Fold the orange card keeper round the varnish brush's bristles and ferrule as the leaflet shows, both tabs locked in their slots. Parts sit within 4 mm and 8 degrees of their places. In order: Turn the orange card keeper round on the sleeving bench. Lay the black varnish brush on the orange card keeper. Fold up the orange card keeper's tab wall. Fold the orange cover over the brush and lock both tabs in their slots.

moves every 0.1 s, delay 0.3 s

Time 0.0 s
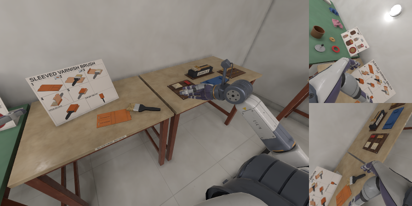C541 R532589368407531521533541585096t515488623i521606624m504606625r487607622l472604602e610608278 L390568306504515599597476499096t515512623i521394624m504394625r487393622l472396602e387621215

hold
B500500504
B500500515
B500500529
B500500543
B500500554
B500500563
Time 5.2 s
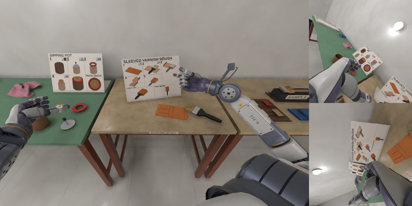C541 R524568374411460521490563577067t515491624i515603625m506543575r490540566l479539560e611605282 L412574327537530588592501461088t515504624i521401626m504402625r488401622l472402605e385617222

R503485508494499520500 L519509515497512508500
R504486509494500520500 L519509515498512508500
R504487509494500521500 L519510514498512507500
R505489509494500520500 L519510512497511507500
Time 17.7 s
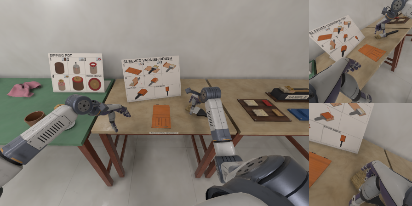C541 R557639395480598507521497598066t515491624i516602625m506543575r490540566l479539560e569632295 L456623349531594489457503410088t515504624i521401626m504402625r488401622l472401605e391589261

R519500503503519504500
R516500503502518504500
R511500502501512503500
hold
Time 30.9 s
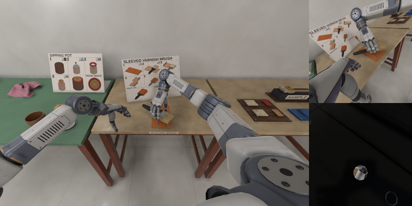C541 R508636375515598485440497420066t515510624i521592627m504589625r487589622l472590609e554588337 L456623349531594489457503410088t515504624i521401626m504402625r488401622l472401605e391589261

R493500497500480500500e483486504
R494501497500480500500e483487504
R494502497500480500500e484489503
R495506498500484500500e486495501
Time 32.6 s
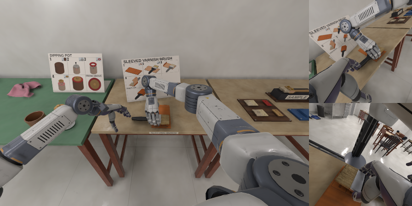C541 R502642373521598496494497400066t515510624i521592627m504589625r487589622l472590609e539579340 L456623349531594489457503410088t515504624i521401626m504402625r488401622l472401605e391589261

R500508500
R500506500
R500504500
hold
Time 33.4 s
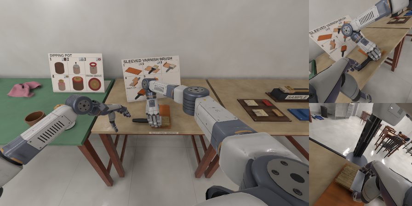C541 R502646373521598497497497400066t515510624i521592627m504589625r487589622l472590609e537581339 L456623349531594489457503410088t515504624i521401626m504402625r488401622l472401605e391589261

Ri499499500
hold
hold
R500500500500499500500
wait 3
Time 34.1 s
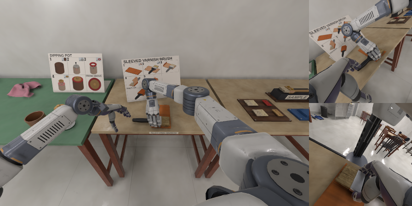C541 R502646374521598497497497400066t515510624i521593628m503589626r487588621l472590609e537581339 L456623349531594489457503410088t515504624i521401626m504402625r488401622l472401605e391589261

hold
Rt499508500m501494500r500499500
Rt501500500m500499500r500499500
R500499500t500498500i500502500m500502500r500502500l500502499
R500496500t500496500i500504499m500504500r500505500l500504498
R500485501t500487500i500506499m500509500r500511500l500509496
R500476501t500487500i500508498m501508500r501509500l500506498
R500476501500506500500t500491500i500505499m501504500r501505500
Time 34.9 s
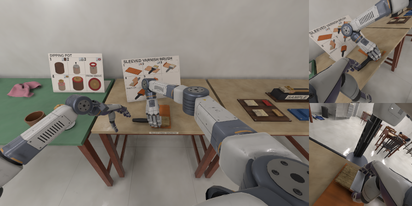C541 R502646373521598497498497400070t515507625i521594628m503591626r486589622l472591609e536581339 L456623349531594489457503410088t515504624i521401626m504402625r488401622l472401605e391589261

R499483501500512499500i500501499l500501500
R500492502500517499500t500501500i500497500
R500497503501520499500
R500500503501521499500
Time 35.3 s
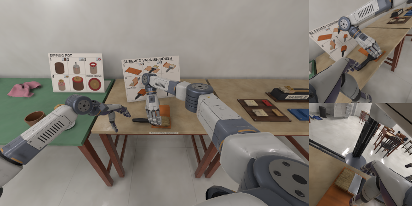C541 R502638374521598496493498400090t515494625i521601626m503599626r487599622l472598606e539578340 L456623349531594489457503410088t515504624i521401626m504402625r488401622l472401605e391589261

R500500503500521499500e511499500 L501500500
R500501503500521499500 L503501501
R500501504500521499500 L507503503
R500501505500521499500 L510505505
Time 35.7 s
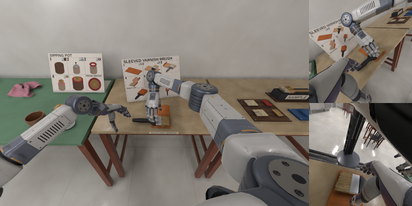C541 R502637375521597491466499406087t515496625i521598626m504598626r487599622l472598606e543578340 L456623349531594489457503410088t515504624i521401626m504402625r488401622l472401605e391589261

R500501506500521499500 L512506506
R500500506500521499500 L514507506500501500500
R499501505500521499500 L516508506
R500501506500521499500 L516508507
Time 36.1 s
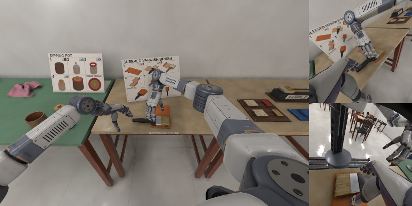C541 R502637376519597485440499420087t515496625i521598626m504598626r487599622l472598606e548579340 L459625350531594489457503410088t515504624i521401626m504402625r488401622l472401605e393589262

R500501506500521499500 L517508507
R500500507500520499500e517498498 L516507508500501500500
R500501507500520499500 L516507507
R500501508500521499500 L516507507
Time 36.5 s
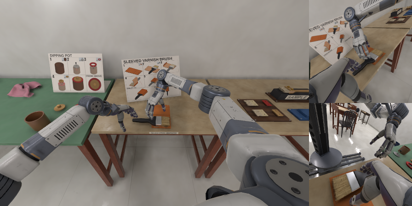C541 R502637378516597480420501441087t515496625i521598626m504598626r487599622l472598606e554580339 L465628353531594488456503410088t515504624i521401626m504402625r488401622l472401605e398591265

R500501508499521499500 L516508507
R500501509499521499500 L516508507501501500500
R500502509499520499500 L515507507
R500502509500521499500 L513507506
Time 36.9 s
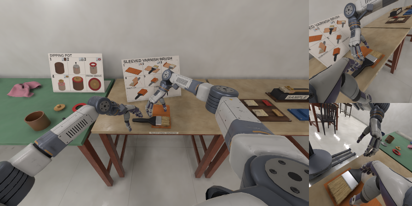C541 R502638381511596476406502466087t515496625i521598626m504598626r487599622l472598606e561579338 L472631356531594488455503411088t515504624i521401626m504402625r488401622l472401605e404592269

R500501509500521499500 L513506505
R500501510499521500500e515497496 L511506504e509496506
R499501510499521500500 L510504504500501500500e507493506
R500501511499521500500 L506503504e505493506
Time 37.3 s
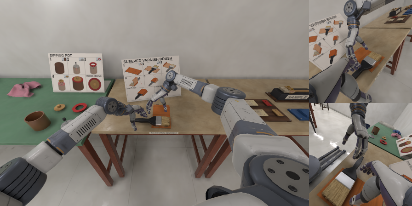C541 R501638385505596472400503495087t515496625i521598626m504598626r487599622l472598606e566580336 L478634358531594488455504411088t515504624i521401626m504402625r488401622l472401605e410593272

R499502511499521499500 L506503503e504495504
R500502511499520499500
R499501511499521500500
R500501512499521500500 L500500500
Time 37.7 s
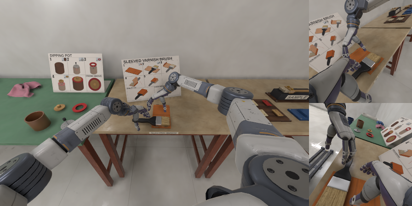C541 R501639389497595470403504524087t515496625i521598626m504598626r487599622l472598606e572579335 L481636360530594488454503411088t515504624i521401626m504402625r488401622l472401605e413591274

R500502511499520500500
R500502507500512500500
hold
hold
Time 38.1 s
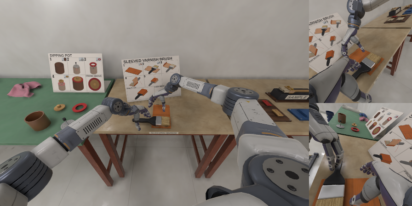C541 R500639394489595470414506551087t515496625i521598626m504598626r487599622l472598606e575579333 L482636360530595488454504411088t515504624i521401626m504402625r488401622l472401605e413590274

hold
R500500500500500500500t500499500m500499499
Rt500498500i498502500m500484497r500492500l500499500
Rt500495499i496505499m501463485r500465493l502481504
Rt500494498i495506498m502451462r502446470l505452494
Rt500494498i496505498m502465457r503453453l507444467
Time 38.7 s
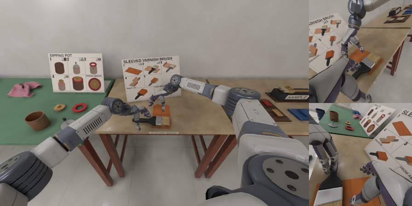C541 R500640395487595472418505557087t515495625i521598626m504598626r487599622l472598606e577578333 L482636360530594488454504411088t515504624i521401626m504402625r488401622l472401605e413590274

Rt500496499m502484470r502477455l504464452
Rr501495474l502490465
Rm500498493l500501486
Rr500501497l501500496
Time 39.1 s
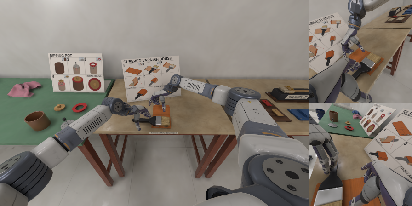C541 R500640395486595471418505557071t515489623i516604624m505547590r489545593l477549599e577578333 L482636360530594488454504411088t515504624i521401626m504402625r488401622l472401605e413590274

Rl501500498
Rm500500499l500500498
hold
Rl500500499
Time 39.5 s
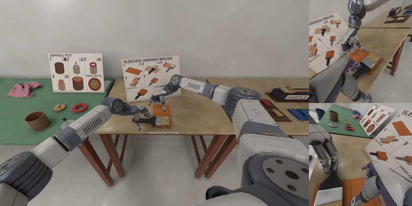C541 R500640395487595472418505557072t515487623i515606624m506543575r490540567l479538563e577578333 L482636360530594488454504411088t515504624i521401626m504402625r488401622l472401605e413590274

Rl500500499
hold
Rl500501499
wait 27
R500501504499506500500t500511501i500484501 L500507501e501498501
R500502509499512500500t500512502i500482499 L500513502500501500500e502496502
R500503512499515500500t500513501i500485495 L500516502e503497503
R499503511499515500500t501510497i501486483 L500514501e502499501
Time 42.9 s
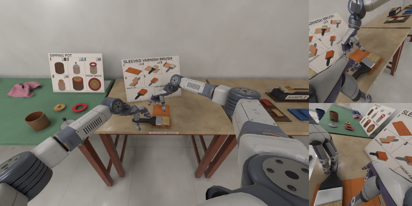C541 R500640395486595471418505557071t515488623i515605624m506543574r490541566l478539560e577578333 L482636360530594488454504411088t515504624i521401626m504402625r488401622l472401605e413590274

R499503511498515500500t500511490i501489485 L500513500e502501501
R499502511499515500500t501512483i500497492 L500513500e502501500
R500503511499515499500t500509485i500499497 L500514500
R500504511499516500500t500504492 L500517499
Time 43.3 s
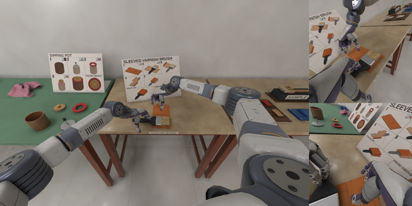C541 R500641399481594473431507572042t515505623i516580614m506543574r490541566l478539560e577578333 L482642361530594488453503412088t515504624i521401626m504402625r488401622l472401605e414589275

R500505512498515500500t499501501r500500499l501500499
R500506514498515500500t500507499i501493498m500500498r500500497l501500498 L500516499r498500501
R500506514498515500500t500502498i500500501m500501500r500499500l501500500e495493504
R500507513498515500500t501500498i500502501m500500501r500500501e495494503 Lm498499501r497499501
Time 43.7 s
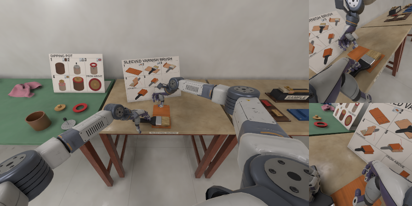C541 R500642404475594476449508585030t516515607i516577607m506543574r490541566l478539560e576577335 L482644362531595491454507412087t515504624i521401626m505402625r489401621l472401605e414590276

R500508512498514499500m500500501l500500501
R499510510498512499500 Lr496499502
R500514508 Lm497498501r496498502
R500516506499502500500
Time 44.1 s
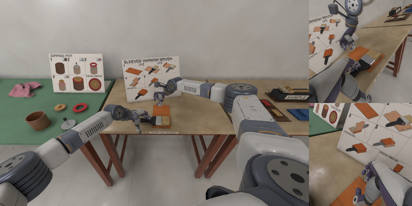C541 R499643409471593479467511594027t516518607i516576608m506543574r490540566l479539560e574575336 L482644362532595493454509412087t515504624i521401626m505402625r489402621l472401605e414591276

R500513504499500500500 Lr496498501
R500508503499500500500
Lr495497501
hold
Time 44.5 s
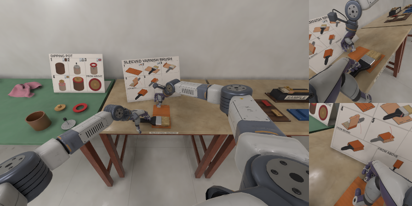C541 R499647411470593480475512596029t516517607i516577608m506543574r490540566l479539560e572577337 L482644362532595493454509412088t515504624i521401626m504402625r489402622l472401605e414591276

hold
Lr495497500
Lm500499501
Lm500499500
hold
Lr495496500
Lm501499501
R500503503
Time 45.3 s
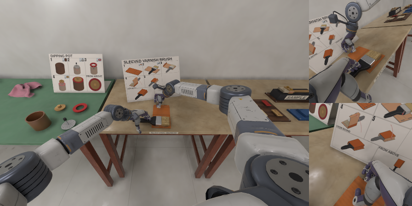C541 R499648411470593480475513596029t516517607i516577608m506543574r490540566l479539560e571577337 L482644362532595493454509412088t515504624i521401626m503401625r488401621l472401605e414590276

hold
R500504504
R500506505 Lr495499501
Lm500500501
R501504504
Lr496501500
hold
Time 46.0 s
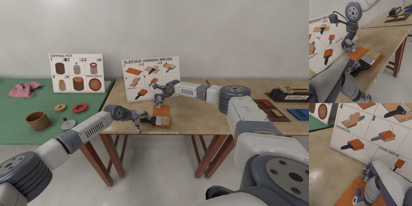C541 R499649411470593480475513596029t516517607i516577608m506543574r490540566l479539560e571578337 L482644362532595493454509412088t515504624i521401626m504401625r487399621l472401605e414591276

hold
R500508500 Lr496502501
R500512499
R500513498
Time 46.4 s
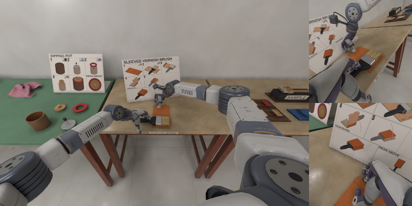C541 R499649411470593480475513596029t516517607i516577608m506543574r490540566l479539560e570578337 L482644362532595493454509412088t515504624i521401626m504402625r487399621l472401605e414591275

R499511499 Lr497503501
R499508496
R500506493
R500503494 Lr497504502
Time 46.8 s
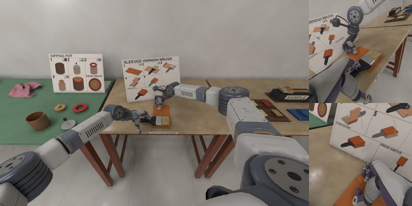C541 R499652410470593480475513596028t516517607i516577608m506543574r490540566l479539560e570579336 L482644362532595493454509412088t515504624i521401626m504402625r487399621l472401605e414591276

R500499498
R500494500 Lr497505502
R499489500i500497500
R499484498i500496499
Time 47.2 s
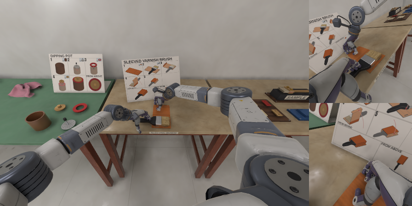C541 R499652408469593480475512596029t516517607i516579608m506543574r490540566l479539560e572579336 L482644362532595493454509412087t515504624i521401626m504402625r487399621l472401605e414591276

R499481494 Lm500498501r497505501
R499477490
R499476485i501494499e515485496
R498477479i501493499e518484494
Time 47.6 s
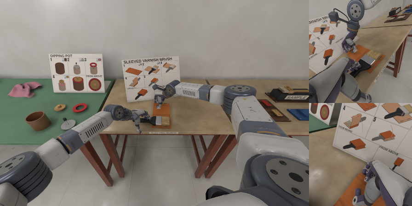C541 R499646407470593480475512596030t516517607i516580608m506543574r490540566l479539560e574577335 L482644362532595493454509412087t515504624i521401626m504402625r487400622l472401605e414590275

R498481475i501491499 Lm500497501r498505501
R498486473i501491499
R499489476i501492499
R500492492497499499500i501494500 Lm500497501r498506502
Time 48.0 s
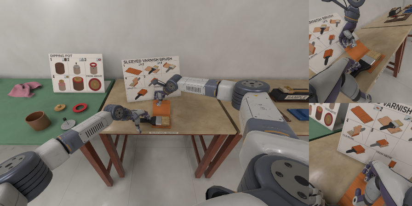C541 R499634401469593481476511596030t516517607i516581608m506543574r490540566l479539560e580570334 L482643362532595493454509412087t515504624i521401626m504403625r487400621l472401605e414590275

R501494512496499499500
R500495526 Lr498507502
R501500528i499502501
R501503520i499505501 Lr498508501
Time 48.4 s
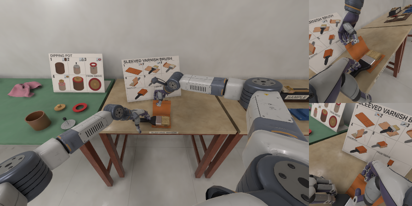C541 R498628394470593480475513596026t516517607i517572607m506543574r490540566l479539560e585567332 L482643363532595493454509412087t515504624i521401626m504402625r487399621l472401605e414590276

R501503511
R501503505
Lm499497501
Ri500501500 Lr498508502
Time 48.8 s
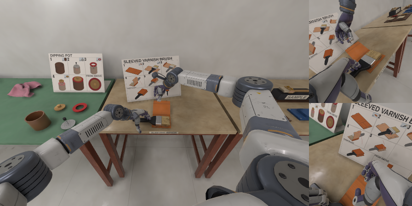C541 R499627402470593478474515596027t516517607i516575608m506543574r490540566l479539560e580568334 L482643362532595493454509412088t515504624i521401626m505402625r487400621l472401605e414590275

hold
R500502503 Lr498509502
Lm498497501
Lm498497500
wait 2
Lr499510501
hold
R500502502
Lm499499501
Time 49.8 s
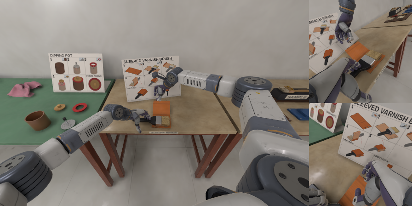C541 R499627403470593478474515596028t516517607i516577608m506543574r490540566l479539560e580568334 L482643362532595493454509412088t515504624i521401626m504401625r487400621l472401605e414590275

Lr499510502
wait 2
Rt500500501i500501502m500500501
Rt501496508i500507510m500501512r500500503l500500501 Lm499500501
Rt501486515i501517516m499511532r499501525l502497513 Lr499511503
Rt499477515i503523513m498540546r497527550l499509537
Rt498477508i504516507m498559537r495559550l494540546 L499515497
Rt499486501m499551517r499558529l492567527
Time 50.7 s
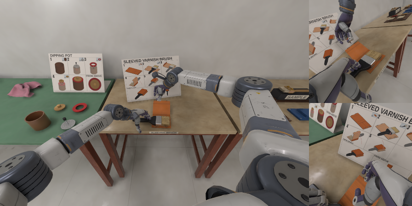C541 R499627402470593478474515596030t516516609i516580612m506543577r490540567l479539560e580568334 L482643362532595493453509412088t515504624i521401626m504401625r487401621l472401605e414590275

Rt499494499i503504500m500523502r500534507l494554505 Lm499500500r499511502
Rt500497499m500509499r502516498l498528493
Rr500509498l500508496
Rt500502500i500499500m500499500r500504498l500503499
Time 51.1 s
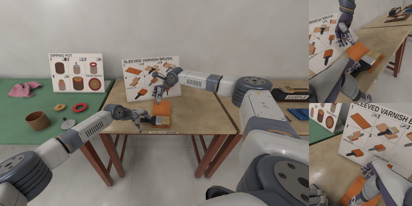C541 R499627402470593478474515596095t516491624i519603625m504598626r486590624l473575609e580568334 L482643363532595493454509412088t515504624i521401626m504401626r487401622l472401605e414590275

R500502503500501499500t500517501i500488500m500488500r500490499l501493504 Lm499501500
R501502505500502499500i500489500
R501503508499503498500t500514501i500491499m500488500r500488500
R502504510499503497500t500513500i500491499m500488500r500488500l500490504 Lr499511501
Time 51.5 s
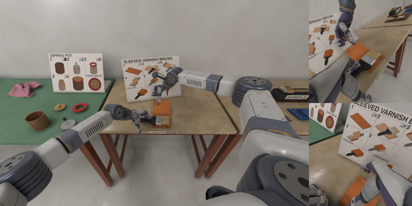C541 R499627402470593478474515596096t515488623i521603625m504605625r488605622l472604602e580568334 L482643363531595493454509412088t515504624i521401626m504401626r488401622l472401605e414590275

R502504511499504497500t500514500i500488500m500488500r500488500l500489503
R503503511499504497500t500513500i500487500m500488500r500488500l500489502 Lr498511501
R503503511499504497500t500511500i500488500m500488500r500488500l500489500
R502504511500504496500t500508500i500489500m500488500r500488500l500490500
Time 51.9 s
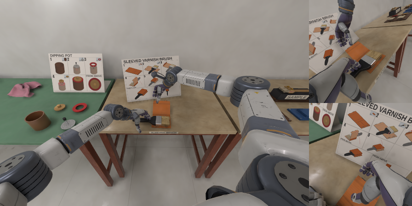C541 R499628404472593478478516596067t515507625i521589625m504589625r488590622l472594607e578568335 L482643363531595493454509412088t515504624i521401626m504401625r488401622l472401605e414590275

R501505510500504496500t500502500i500498500m500499500r500494500l500492500 Lr498511502
R501506509499505497500t501513497i500493499m500497499r500496500l500493500
R502507509499504497500t500503499i500497500
R502509508499502498500t501513497i500491499m500493499 Lm500501501
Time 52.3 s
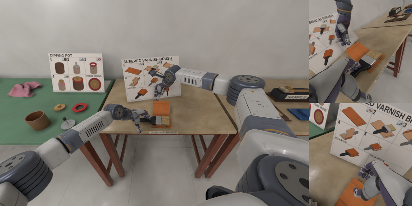C541 R501628408475595479484517597036t515522624i521573625m504574625r488574622l472578609e575567336 L482643363531595493453509412088t515504624i521401626m504401625r488401621l472401605e414590275

R502511507498500499500t500500501i500499500m500500501e493500502
R501512505t500510498i500495499m500498500
R500512504t499491502i500504501m500500501
R499512503499500500500 Lr498511503
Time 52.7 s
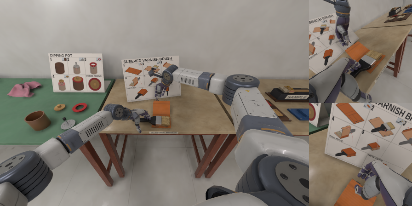C541 R501630411477595480490519598023t516530623i521567625m504570624r488570622l472572609e572568337 L482643363531595493453509412088t515504624i521401626m504401625r488401621l472401605e414590275

R500510503
R500509503499500500500 Lm500502501
R500508503499500500500
R500507503 Lr498511502
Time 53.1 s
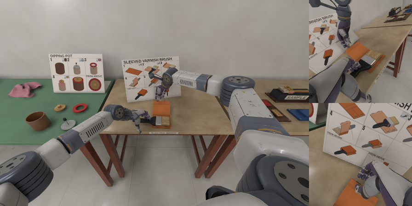C541 R502635412478595478490520597025t515528624i521568625m504569625r488570622l472572609e570569338 L482644363531595493453509412088t515504624i521401626m504401625r488401621l472401605e414591275

R500513502499500500500 Lm500502500
R500523500498499500500
R500526496499499500500
R499520490501500500500
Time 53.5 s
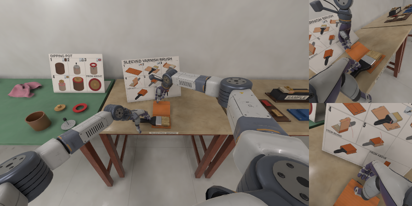C541 R502637412478595477490521597029t515525624i521569626m504569626r488570622l472572609e569571338 L482644363531595493454509412088t515504624i521401626m504401626r488401622l472401605e414591275

R500512488507503500500 Lr498510501
R500507489514504500500 Lm500501500
R500506492518504501500
R499507493518504501500e517501493
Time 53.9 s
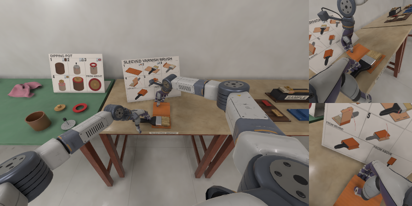C541 R502645410478595476489522597029t515525624i521569626m504569626r488570622l472572609e569574338 L482644363531595493453509412087t515504624i521401626m504402626r488402622l472401605e414590275

R499508493516504501500i500495499
R498507494515504501500t500497501i499494499
R498505495512503501500t501495501i499493498
R498504494509502501500t501493501i499493498
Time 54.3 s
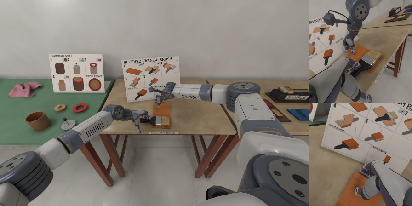C541 R502646407476597499494500600029t515527624i521574626m504569626r488570622l472572609e577573335 L482644363531595493453509412088t515504624i521401626m504402625r488401621l472401605e414591275

R498503492506502501500m500500499
R498503490t502491502i500494499 Lr497510502
R499504490500500500500t501491502i500493499m500499499
R499505491497499500500t500496501i500497499l500496500
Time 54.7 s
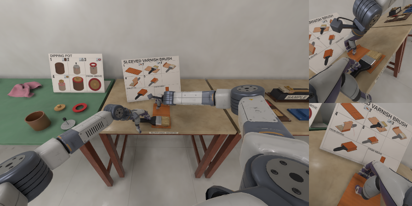C541 R501646405476596516499483599026t514529623i521571625m504570626r488570622l472572609e580576333 L482644363531595493454509412087t515504624i521401626m504402625r488401621l472401605e414590275

R499506492494498500500t500505499i500497499m500497499
R499507494491497499500t499507498m500496499 Lm501501501
R500507497489497499500
R500508498489498499500 Lm501500501
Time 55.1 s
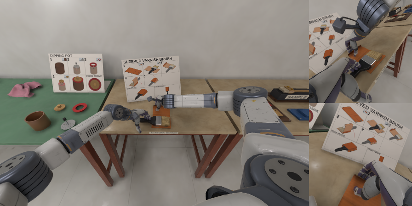C541 R501645402475595518500481598032t516524625i521570625m504572626r488571622l472571609e582576332 L482644363531595493453509412087t515504624i521401626m504402625r488402621l472401605e414590275

R499507500491498499500t500501500
R499503503t500502500i500499500l500504500
R500502508496500500500t500494502i500501501m500498500 Lr497510503
R500500512496500500500r500497500 Lm499501500
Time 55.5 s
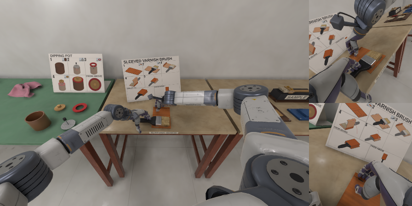C541 R501647400475597506496493600025t515531623i521568624m504573626r488572622l472568609e581574332 L482644363531595493453509412088t515504624i521401626m505402625r488401621l472401605e414590275

R501500516492499500500e488492507
R501501517487497499500m500502501 Lr497510502
R501501516486497499500t500499500m500501501r500501500
R500501510491498499500r500501500
